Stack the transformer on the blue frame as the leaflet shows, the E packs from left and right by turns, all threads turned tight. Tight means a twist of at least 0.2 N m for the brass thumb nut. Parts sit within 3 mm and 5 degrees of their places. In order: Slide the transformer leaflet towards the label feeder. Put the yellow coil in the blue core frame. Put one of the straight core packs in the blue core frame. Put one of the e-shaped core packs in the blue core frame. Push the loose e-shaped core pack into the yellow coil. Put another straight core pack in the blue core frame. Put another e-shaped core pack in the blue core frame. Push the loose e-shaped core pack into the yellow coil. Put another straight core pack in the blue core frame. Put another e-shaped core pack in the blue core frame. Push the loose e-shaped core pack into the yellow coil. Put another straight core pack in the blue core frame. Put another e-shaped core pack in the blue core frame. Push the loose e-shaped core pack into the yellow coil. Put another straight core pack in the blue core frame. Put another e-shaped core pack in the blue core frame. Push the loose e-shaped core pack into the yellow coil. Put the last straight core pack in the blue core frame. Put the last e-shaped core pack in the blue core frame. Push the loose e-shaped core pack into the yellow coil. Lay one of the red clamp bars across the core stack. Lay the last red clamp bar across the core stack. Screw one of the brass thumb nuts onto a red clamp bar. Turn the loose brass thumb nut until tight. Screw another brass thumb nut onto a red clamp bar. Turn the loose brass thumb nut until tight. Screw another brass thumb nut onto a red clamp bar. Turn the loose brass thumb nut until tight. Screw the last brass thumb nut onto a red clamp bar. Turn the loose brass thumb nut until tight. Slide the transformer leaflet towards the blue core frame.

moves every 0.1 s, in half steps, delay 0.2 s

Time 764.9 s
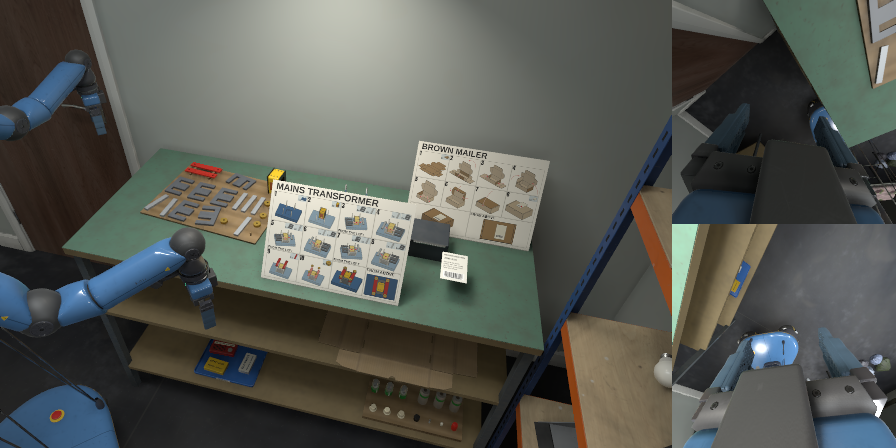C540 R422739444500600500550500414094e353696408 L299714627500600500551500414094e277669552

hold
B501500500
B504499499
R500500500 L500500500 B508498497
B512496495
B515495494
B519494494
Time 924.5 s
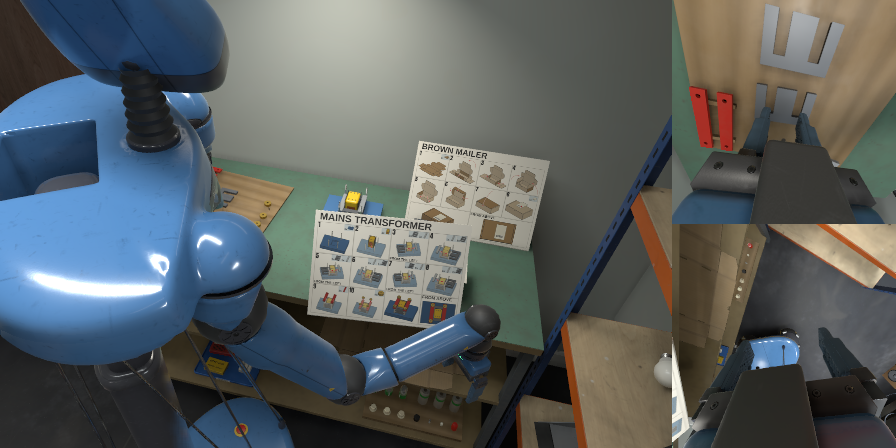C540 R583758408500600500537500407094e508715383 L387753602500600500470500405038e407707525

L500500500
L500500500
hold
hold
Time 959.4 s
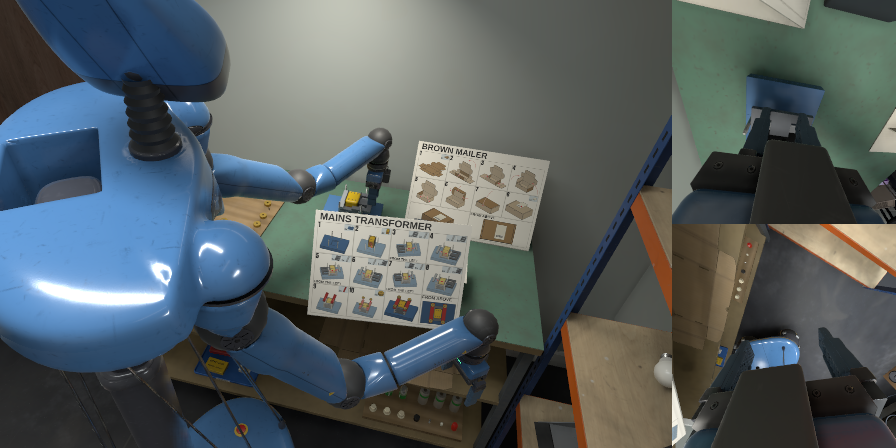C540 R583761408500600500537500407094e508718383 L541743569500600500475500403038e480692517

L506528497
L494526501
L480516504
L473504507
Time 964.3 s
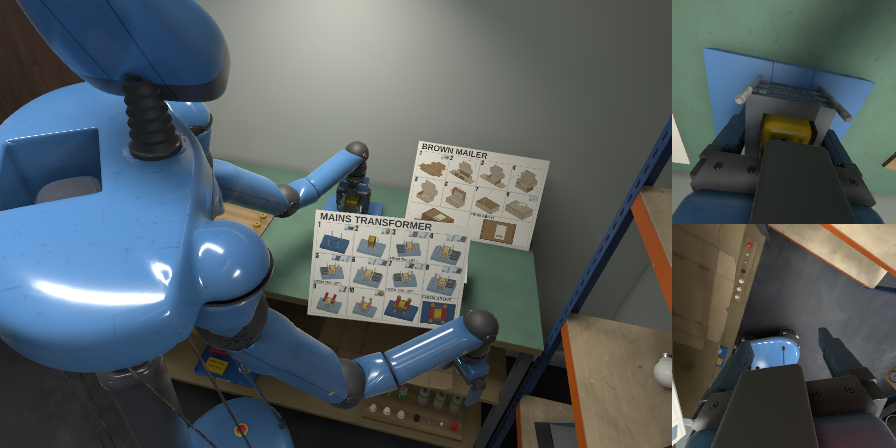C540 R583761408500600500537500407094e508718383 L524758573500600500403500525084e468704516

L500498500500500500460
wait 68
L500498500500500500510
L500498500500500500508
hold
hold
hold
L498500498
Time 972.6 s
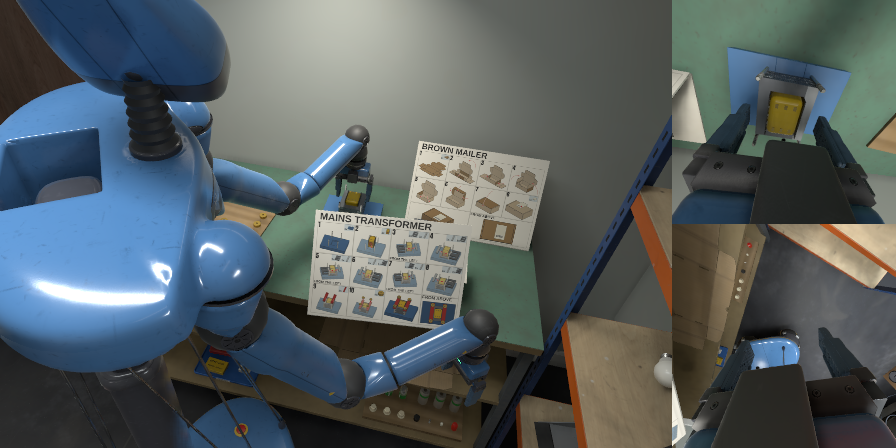C540 R583761408500600500537500407094e508718383 L523742573502600501403501525092e469703517

L428494535511468489460
L416508540507466491500
L416514540503466494460
L416516538500464498465
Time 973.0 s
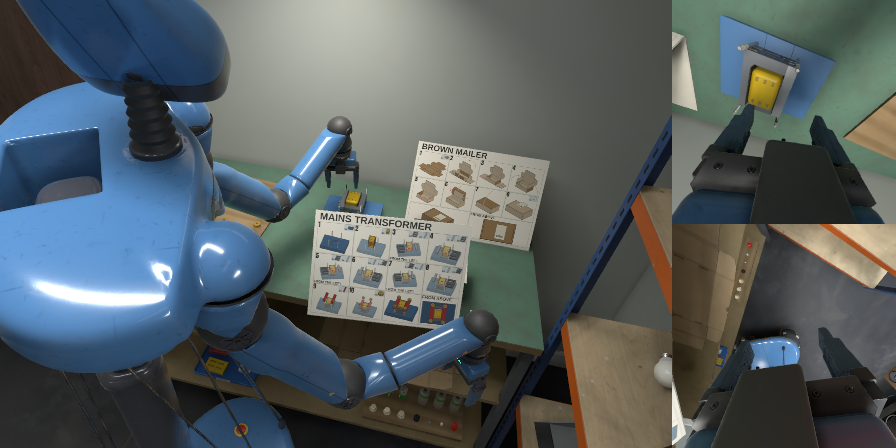C540 R583761408500600500537500407094e508718383 L512736579509599511401509507074e462709516

L414516537496464500500
L414516537496464500500
L414514537496464500500
L414514535494464501500
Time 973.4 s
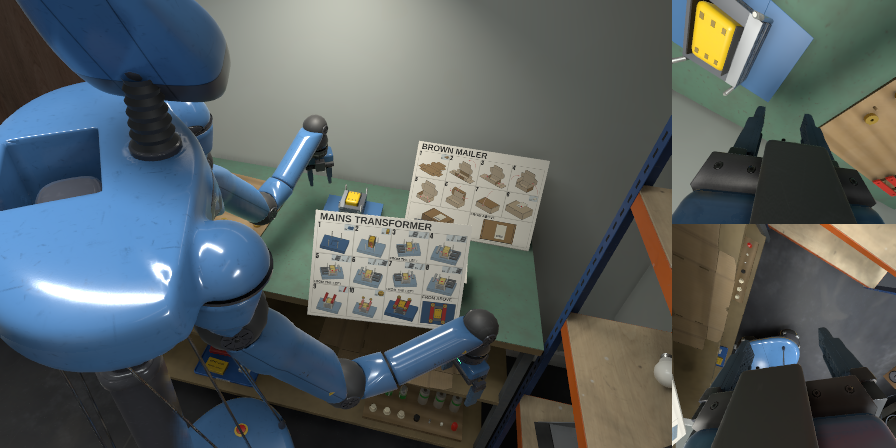C540 R583761408500600500537500407094e508718383 L493739588508599513403510480047e452713517

L414514535490466503500
L414514535490466503500
L416514536492464503500
L416514534492464503500
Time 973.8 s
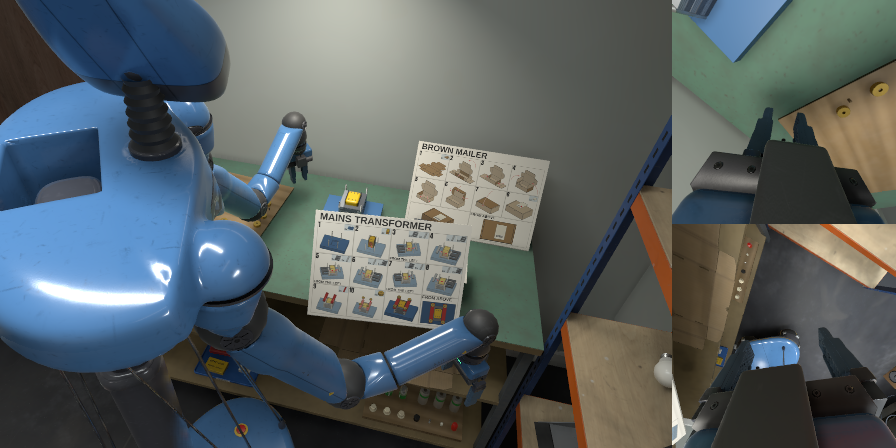C540 R583761408500600500537500407094e508718383 L476742595505599509410508457032e445713521

L416514534492464501500
L416514534492464501500
L414514537494466503500
L414514537496466502500
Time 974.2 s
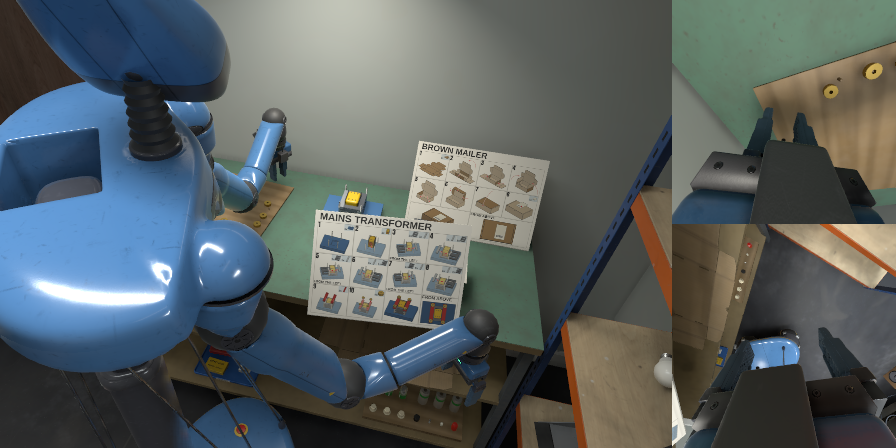C540 R583761408500600500537500407094e508718383 L457746603502600504425504434032e437710527

L416514536498464500500
L416514536500464500500
L422512534500466500500
L435510528500472500500
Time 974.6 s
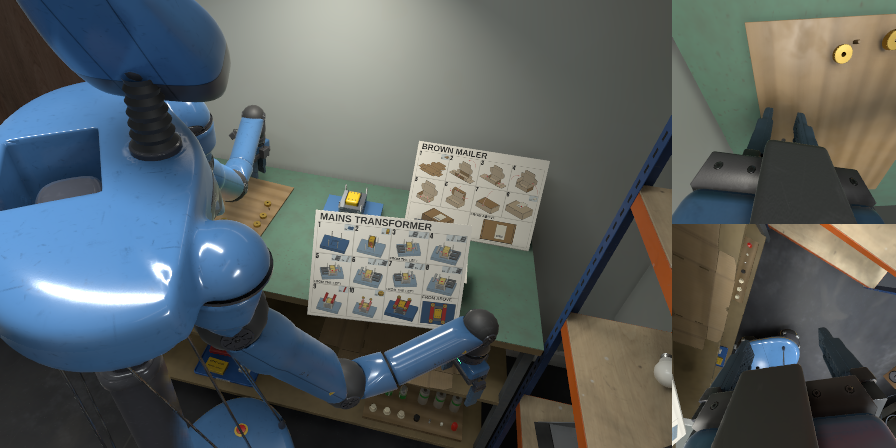C540 R583761408500600500537500407094e508718383 L436750612500600500449500414032e429705533

L452506520502480502500
L477504509
L494500503500498500500
hold
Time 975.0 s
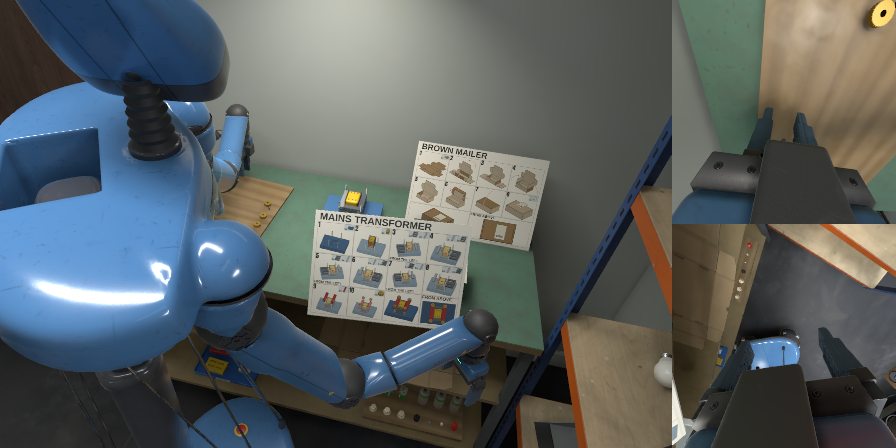C540 R583761408500600500537500407094e508718383 L423752618500600500466500406032e423700538

hold
hold
hold
B497502500
B489508500
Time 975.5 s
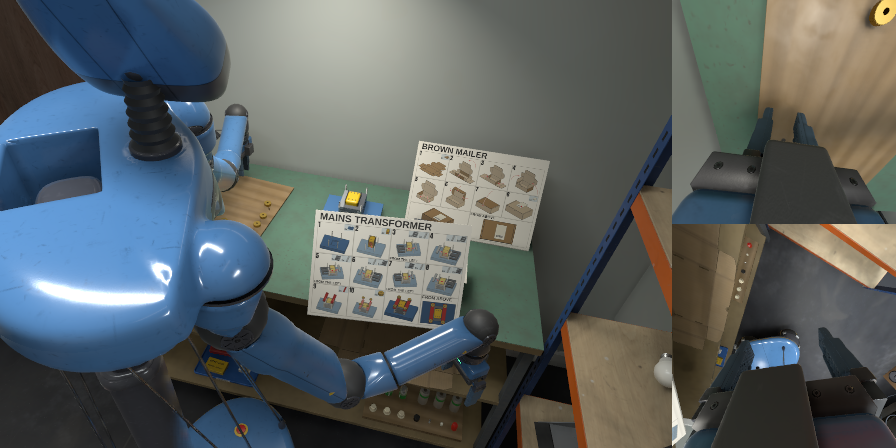C540 R583761408500600500537500407094e508718383 L423752618500600500466500406032e422700538

B479514500
B471520500
B465523500
B463525500
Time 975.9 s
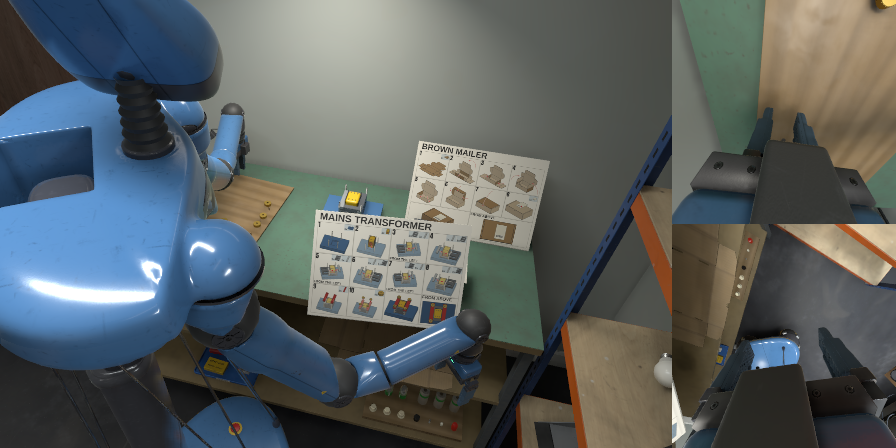C540 R577762409499600500536500407094e503718384 L417752619500600500466500406032e417700539

B466523500
B471520500
B479514500
B488508500
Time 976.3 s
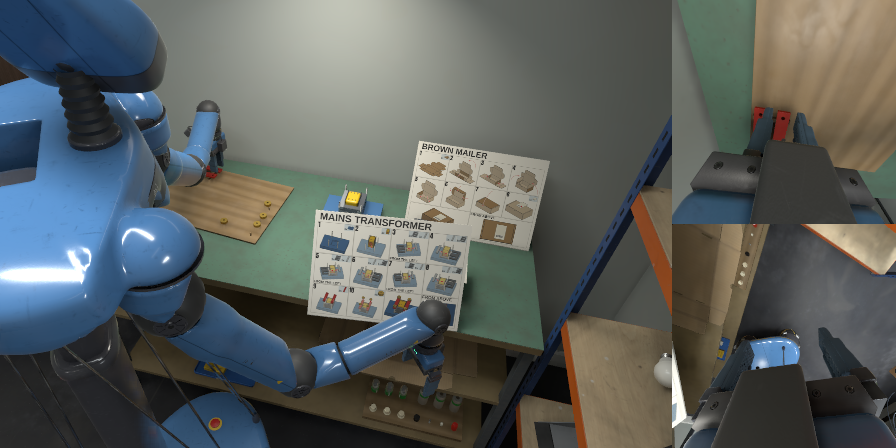C540 R556761414500600500537500407094e485718388 L396752624501600500466500406032e399700544

hold
hold
B500500500
hold
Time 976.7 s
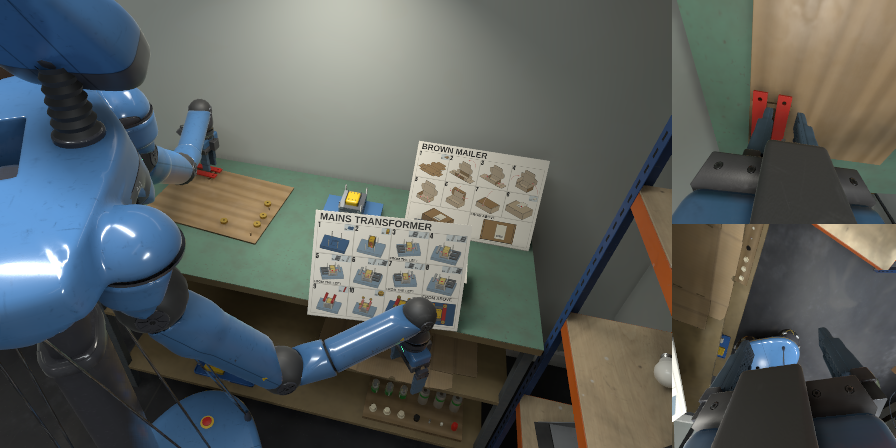C540 R551761415500600500537500407094e477719390 L392752625501600500466500406032e391700545

hold
hold
hold
L502516498500500500497
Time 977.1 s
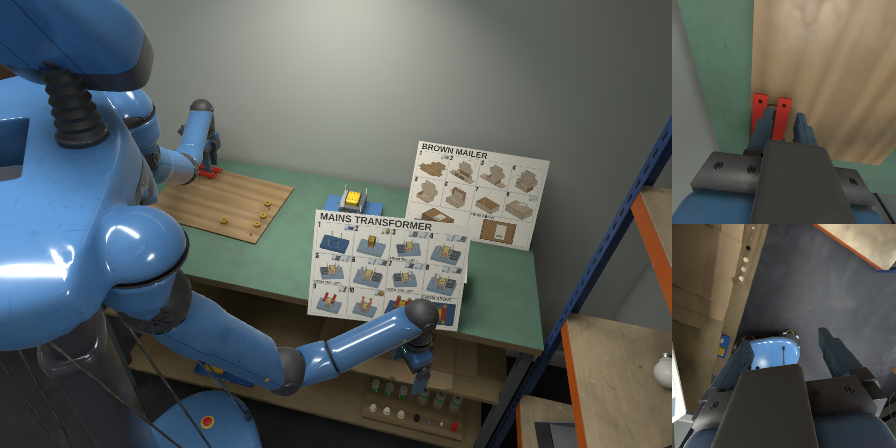C540 R552761415500600500537500407094e477718390 L392752625500600500466500406032e392700545

L502532498
L500534500
L498530500
L498526500500498500500
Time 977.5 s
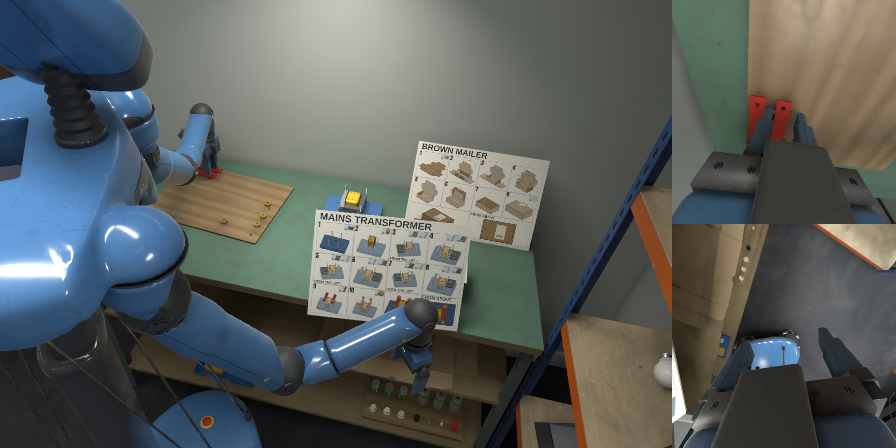C540 R552761415500600500537500407094e477718390 L392756625500600500466500406032e391700545

L498522500
L500510500
hold
hold
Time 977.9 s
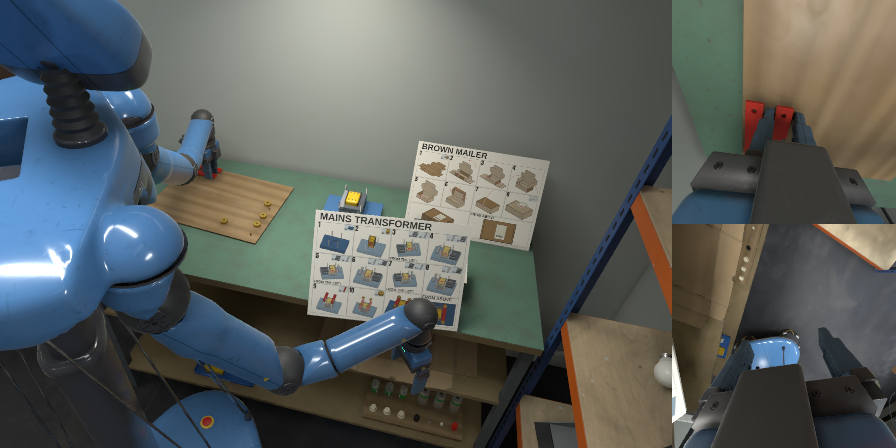C540 R551761415500600500537500407094e477718390 L392762625500600500467500406029e391700545

L500500500500500500471
hold
hold
hold
hold
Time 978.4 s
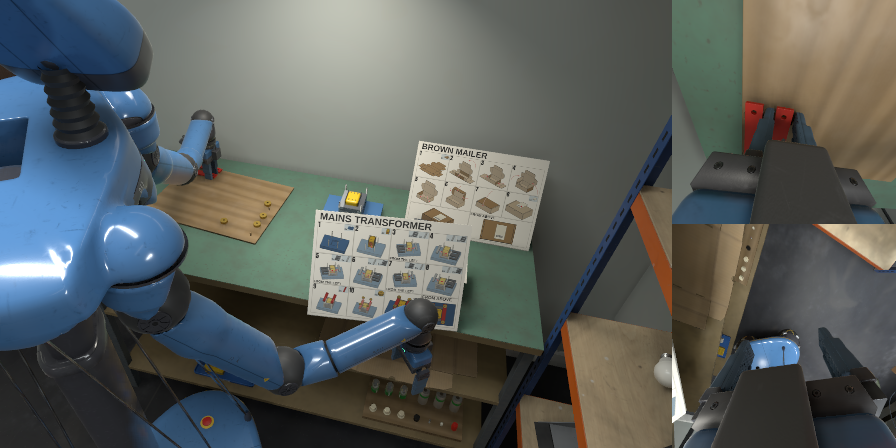C540 R551761415500600500537500407094e477718390 L392762625500600500467500406029e391700545

hold
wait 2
L500472498
L507446495500504500500
L532442482502512500500
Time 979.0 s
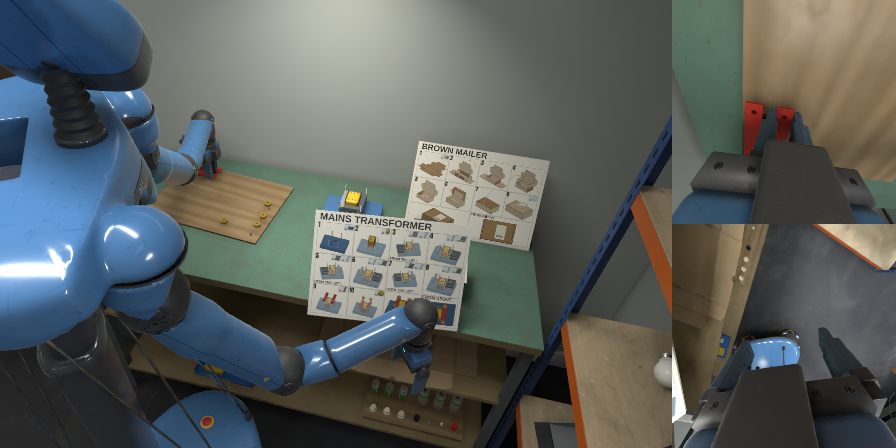C540 R551761415500600500537500407094e477718390 L392762625500600500467500406022e391700545

L562450466502522500500
L587466455502530500500
L601476449502536500500
L604482447506538499500
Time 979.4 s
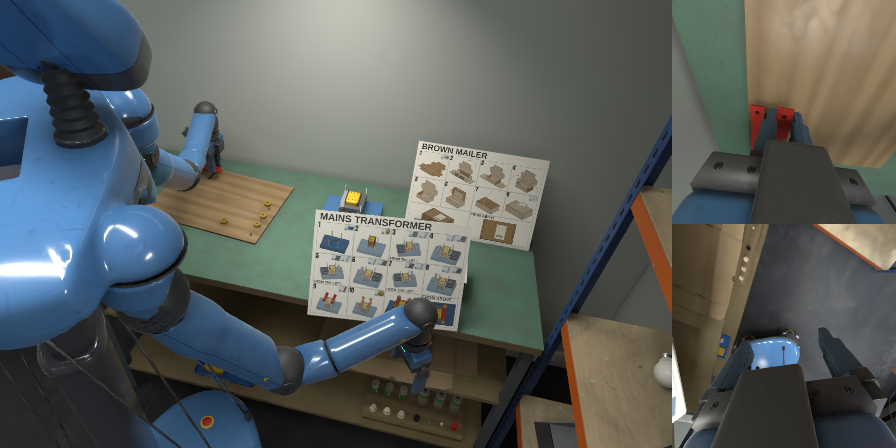C540 R551761415500600500537500407094e477718390 L399751621501600501458501409022e394704541

L604482447510538497500
L604482447512538497500
L604482447514536496500
L606482447514536496500
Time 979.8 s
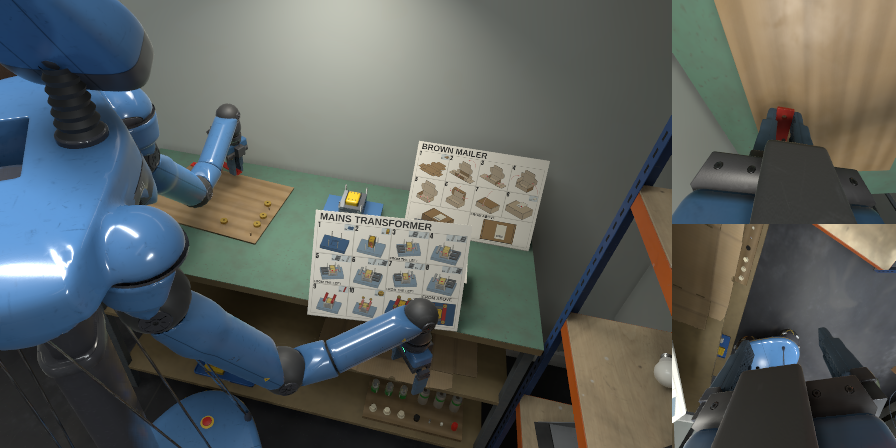C540 R552761415500600500537500407094e477718390 L422746610502600506435506425022e404712532

L607482449512538497500
L605482449510538497500
L604482447510536497500
L604482445508536497500
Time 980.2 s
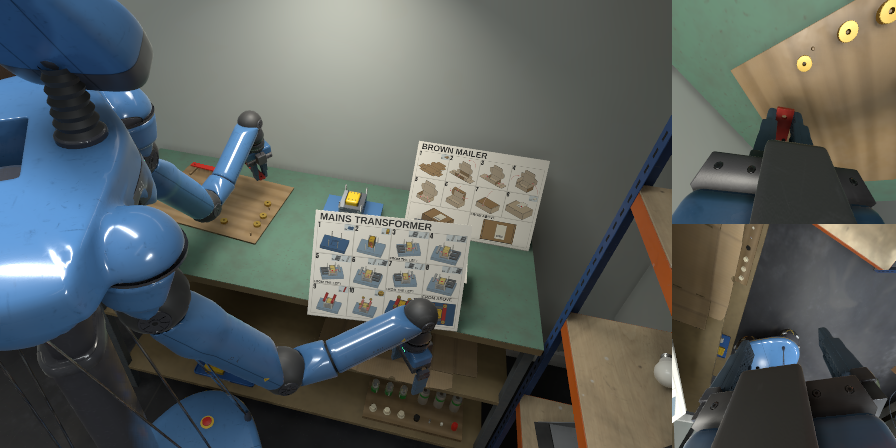C540 R551761415500600500537500407094e477718390 L445742598507599514416514447022e412717522

L604480445504536500500
L604480445504538500500
L604482445504538502500
L604482445500536504500
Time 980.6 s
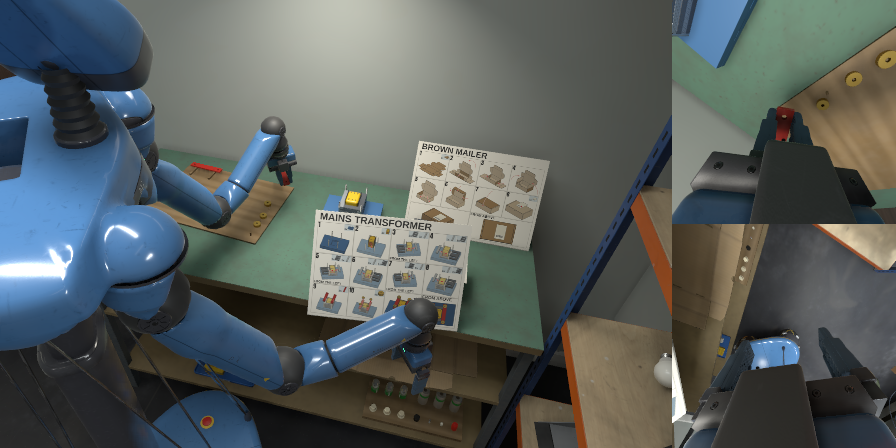C540 R551761415500600500537500407094e477718390 L468739586513598517405517473022e420717517

L602480445498536504500
L602482443499536506500
L598484444499536506500
L579496456499528506500
